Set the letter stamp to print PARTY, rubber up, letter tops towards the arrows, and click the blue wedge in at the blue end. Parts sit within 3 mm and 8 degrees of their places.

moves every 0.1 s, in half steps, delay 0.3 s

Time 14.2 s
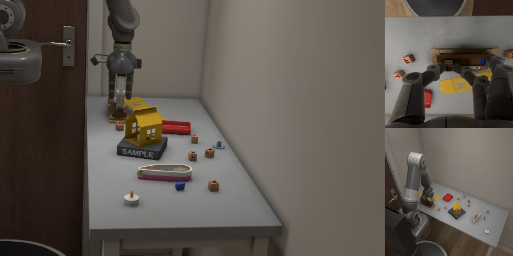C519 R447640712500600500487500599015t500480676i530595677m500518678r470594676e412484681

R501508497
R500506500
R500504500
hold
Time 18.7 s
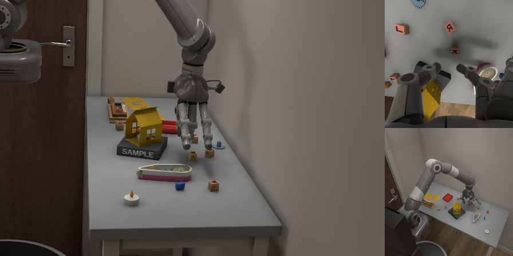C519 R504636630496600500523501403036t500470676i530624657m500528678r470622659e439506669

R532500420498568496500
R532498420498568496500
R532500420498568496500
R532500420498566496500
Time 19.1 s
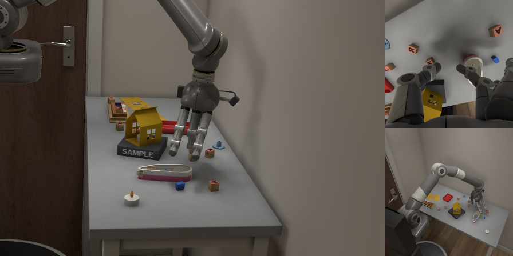C519 R511636612497600501470500405036t500470676i530624657m500528678r470622659e446516663

R531500422497564497500
R526504431497556499500
R522512446499546498500
R516518462498532496500
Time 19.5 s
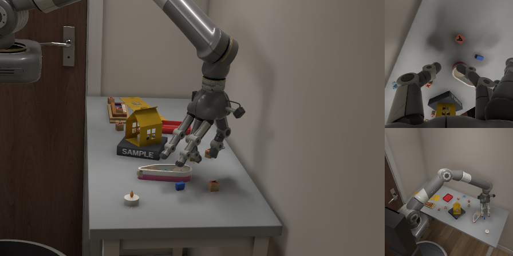C519 R519636594499600502426500433036t500470676i530624657m500528678r470622659e452528655

R507520481497516499500
R502516495
R502510499499500498500
hold
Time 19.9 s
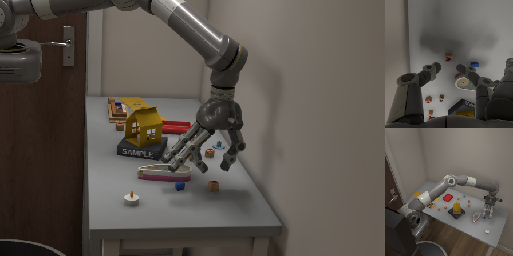C519 R524638582500600501407500464036t500470676i530624657m500528678r470622659e455540646

R500502500
hold
hold
hold
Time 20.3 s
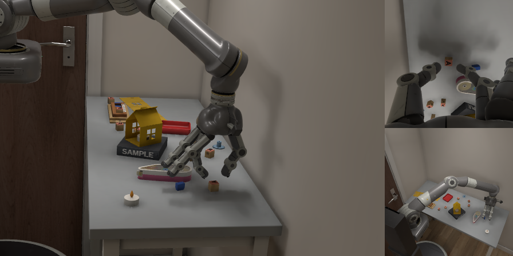C519 R524641581500600500406500466036t500470676i530624657m500528678r470622659e455542645

hold
R498508501t500501500m500498500r500502498
R498518501t500504499i500497503m500493498r500500499
R500524500t500501500i500500501m500499500r500503497
R500524500t500504499i500499501m500495499r500503497
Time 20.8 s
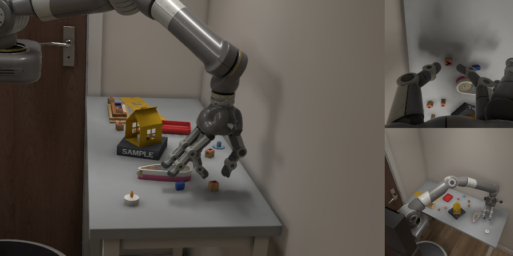C519 R524641581500600500406500466036t500470676i530624657m500528678r470622659e455542645

R500518500t500502501i500501499m500500501r500505495
R500512500t500501500i500499500m500498500r500504496
R500506500t500504499i500496503m500493498r500502498
Rt500505500i500501499m500496500r500505495
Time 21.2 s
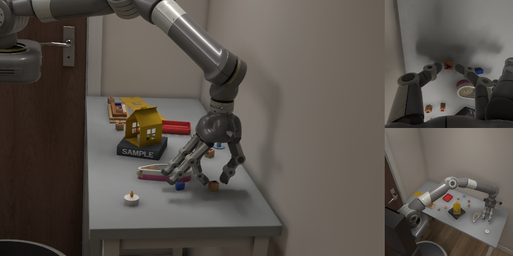C519 R524646581500600500406500466029t500472675i530623658m500524677r470620661e456544645

Rm500497501
R500500500m500498502
Rt500499500m500501500
Rt500502499i500499501m500495498r500505496
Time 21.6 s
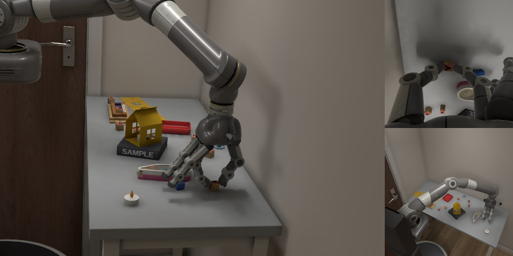C519 R524647581500600500406500466021t500476675i530622659m500520677r470619662e456545645

R500498500t500505498i500495504m500490496r500501499
R498482501i500493506m500492497r500496503
R496462506500496500500i500492506m500494498r500493506
R487450530500482500500t500503500i500492506m500496499
R473448556500466500500i500492506m500497499
